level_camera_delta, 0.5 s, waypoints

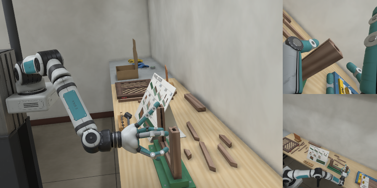R 41 443 989, 99 5 11, 11 5 -99, 85, tips 0 -51 147, 112 -36 130, 29 41 146, -30 41 146, -111 -36 131. Base. Camera 644, -2 27 96, 100 8 0

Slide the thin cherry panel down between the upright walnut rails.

R508344563440521528501t500499499i501500499m500500500r499500500l498499498 B500500500
